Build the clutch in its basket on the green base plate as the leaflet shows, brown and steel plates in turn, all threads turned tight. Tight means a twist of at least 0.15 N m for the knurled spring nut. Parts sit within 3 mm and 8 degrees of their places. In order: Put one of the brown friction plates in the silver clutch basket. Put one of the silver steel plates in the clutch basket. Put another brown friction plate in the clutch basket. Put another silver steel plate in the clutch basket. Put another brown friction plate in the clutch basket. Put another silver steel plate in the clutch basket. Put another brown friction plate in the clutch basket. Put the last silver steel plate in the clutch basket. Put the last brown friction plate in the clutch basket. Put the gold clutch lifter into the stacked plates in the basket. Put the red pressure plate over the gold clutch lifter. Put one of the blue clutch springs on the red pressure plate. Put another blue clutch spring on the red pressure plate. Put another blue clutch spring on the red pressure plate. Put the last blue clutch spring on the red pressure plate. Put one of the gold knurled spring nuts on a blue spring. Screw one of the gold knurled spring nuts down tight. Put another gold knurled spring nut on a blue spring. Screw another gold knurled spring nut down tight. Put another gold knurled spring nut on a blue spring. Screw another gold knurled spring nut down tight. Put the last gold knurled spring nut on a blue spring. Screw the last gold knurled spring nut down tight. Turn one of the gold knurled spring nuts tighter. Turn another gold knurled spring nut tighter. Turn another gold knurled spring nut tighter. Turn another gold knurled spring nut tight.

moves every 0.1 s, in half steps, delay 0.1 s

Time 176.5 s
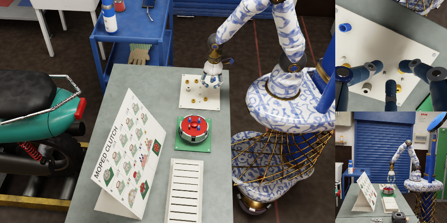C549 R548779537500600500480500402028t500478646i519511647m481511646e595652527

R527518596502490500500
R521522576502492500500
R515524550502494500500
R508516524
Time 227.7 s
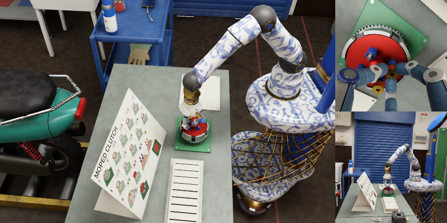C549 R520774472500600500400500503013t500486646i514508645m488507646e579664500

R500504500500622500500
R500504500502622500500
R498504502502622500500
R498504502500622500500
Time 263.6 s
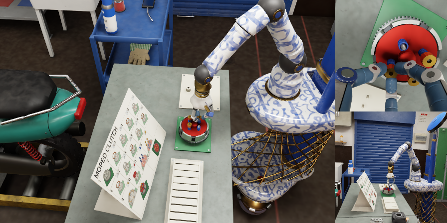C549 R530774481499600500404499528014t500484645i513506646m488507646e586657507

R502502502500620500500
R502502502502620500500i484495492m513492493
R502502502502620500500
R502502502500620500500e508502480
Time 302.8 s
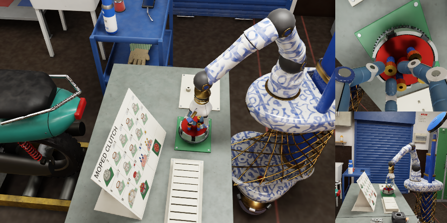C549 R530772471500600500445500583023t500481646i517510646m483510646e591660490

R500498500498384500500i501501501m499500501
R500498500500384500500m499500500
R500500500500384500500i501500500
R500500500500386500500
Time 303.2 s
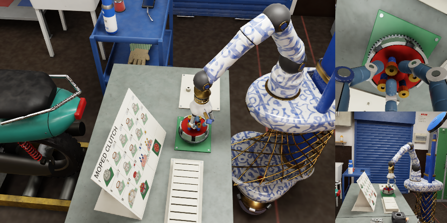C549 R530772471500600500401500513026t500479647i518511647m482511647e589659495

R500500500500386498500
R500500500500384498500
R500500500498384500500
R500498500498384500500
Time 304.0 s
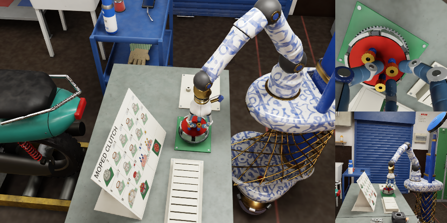C549 R530772471500600500499500400027t500479647i519511647m481511647e583659506

R500500500500384500500
R500500500498384500500e490504520
R500500500498386500500
R500500500500384500500
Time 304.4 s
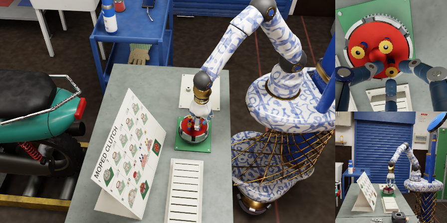C549 R529772471500600500575500434027t500479647i519511647m481511647e581660511

R500500500500384500500
R500500500500384500500
R500502500500384500500
R500506500498386500500
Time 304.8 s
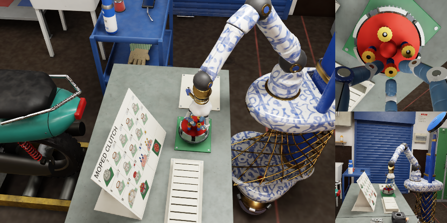C549 R530773471500600500599500513027t500479647i519511647m481511647e577662516

R500508500498394500500e465528553
R500504500498432502500e471526546
R498500500500474502500
R502500498500496500500
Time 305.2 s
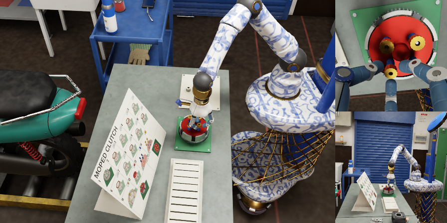C549 R529774471500600500567500574027t500479647i519511647m481511647e572666525

hold
Rt500503500i498499500m502499500
R500502500500504500500t500505500i496498500m504498500
R502502498t500505500i496498500m504498500e494506506
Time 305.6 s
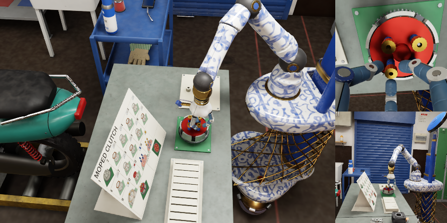C549 R530774471500600500565500576026t500479647i518510647m482510647e571667525

R502502498500506500500t500502500i498499500m502499500e492508510
R500500500500508500500t500504499i495497498m505497498e494506508
R500500500500516500500t500507496i491495495m509495495
R500500500500530500500t500505498i493496497m506496497
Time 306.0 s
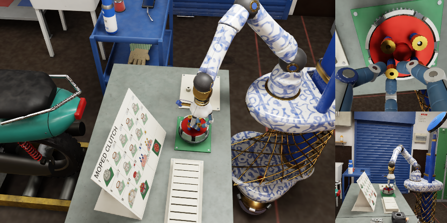C549 R530774471500600500568500573019t500484647i515509647m485509647e570668527

R500500500500564500500t500505497i492496496m506496497
R500498502500596500500t500506497i491495495m507496496
R502500500500614498500t500508497i490495495m509495496
R502500500500618498500t500509496i488494494m510495495e521482460
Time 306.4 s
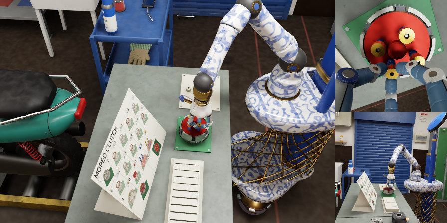C549 R530774471500600499593500537015t500485646i514508646m487507645e572666523

R500498500502618500500t500511495i487494493m511494494
R502498502502618500500i486493493m511494494
R502500500500618500500m512494494
R502500500500616500500
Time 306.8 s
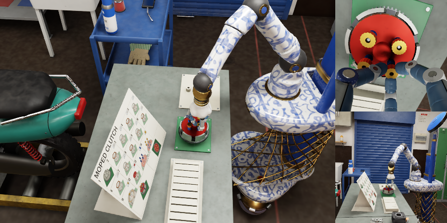C549 R529774471500600500588500453014t500485646i514507646m487506645e577662516

R502498500502616500500
R502500500502618498500
R502500500500618498500
R502500500500618500500
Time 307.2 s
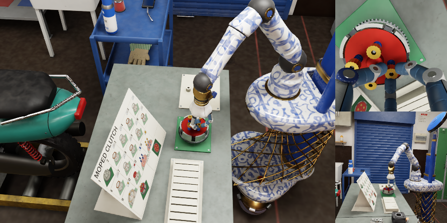C549 R529774471500600500522500402014t500485646i513507646m487506645e580661510

R502500500502616500500
R502500498502616500500
R502500498500618500500
R502500500500618500500
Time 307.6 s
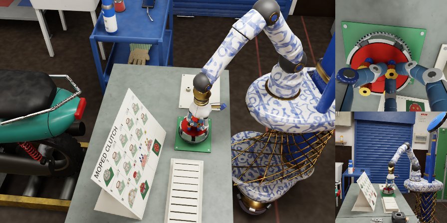C549 R530774471500600500440500420014t500485646i513508646m487506646e583660504

R500500500500618500500i488492493m513495493
R500500498500618500500
R500500498500618500500
R500500498502616500500
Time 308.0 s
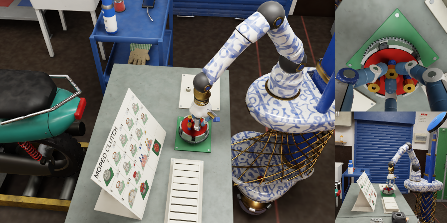C549 R530774471500600499400500494014t500485646i513507646m487507645e586660499

R500500500502616500500
R500500500502618500500
R498500500500618500500
R498500500500618502500
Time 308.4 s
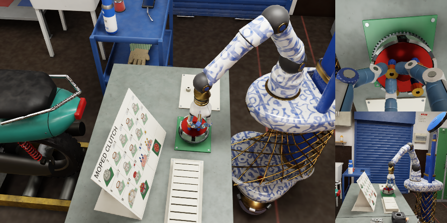C549 R530774470501600500430501572014t500485646i514507646m488507645e588660493

R500500500502616502500
R498500500502618500500
R498500502502618500500
R500500502502618500500
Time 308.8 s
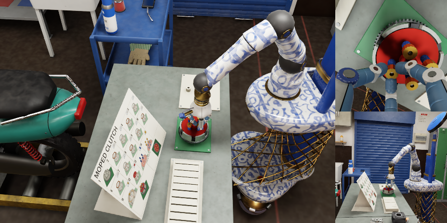C549 R530774470500600499509500600014t500485646i514507646m488507645e591661487

R500500502502616500500
R500500502502616500500
R500500504502618500500e517516460
R500500504502610500500e525528440
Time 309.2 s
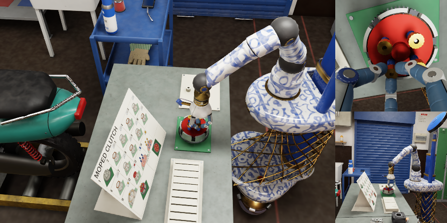C549 R530774470500600500582500558014t500485646i514507646m488507645e594663481

R500500504502570500500
R500500502500526500500e510512478
R502500504500504500500t500509496i489494494m510495495
Rt500510495i488493493m512494494
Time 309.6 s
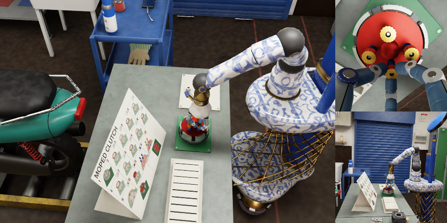C549 R529774470500600499600500509014t500485646i514507646m487507645e597667472

Ri487493493m512494493
Rt500508496i490494495m510495495
R502500502500494500500t500503499i497498499m503498499
R502498502500488500500t500499500i501500500m500501500e502504494
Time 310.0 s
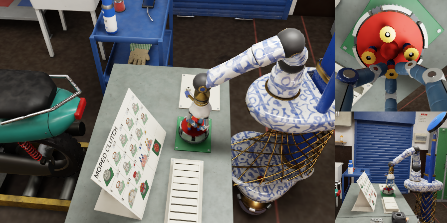C549 R529774470500600499600500508014t500485646i513507646m487507646e598668472

R500494502500470500500t500499500i501501500m499501500e504504494
R500490502500448500500t500498500i502501500m499501500
R500490502500420500500t500498500i502501500m499502500
R500492502500396500500t500497500i503501500m498502500
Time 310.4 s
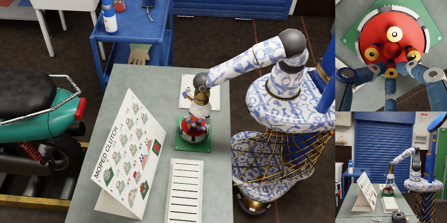C549 R529774470500600499597500523018t500483646i515508646m485508646e598667472

R502496500500386498500i502501500m498501499
R500498500500384500500t500498500m498501500
R500500500498384500500i501501500
R500500500498384500500t500499500m499501501
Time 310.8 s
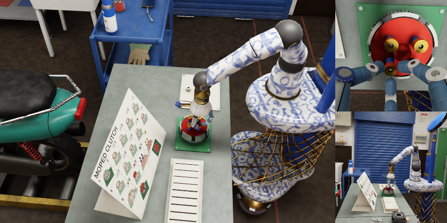C549 R529772470500600500546500589024t500480647i518510646m483509646e596663479

R500500500498386500500t500499500
R502500500500386500500
R500498500500384500500
R500498500500384498500
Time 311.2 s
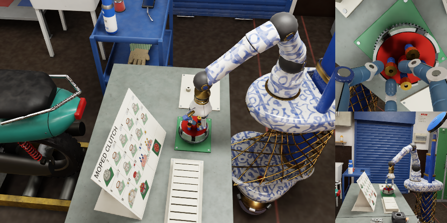C549 R530773470500600500474500597026t500479647i518510646m482510647e593661486

R500498500498384498500
R500500500498384500500
R500500500498384500500
R500500500500384500500
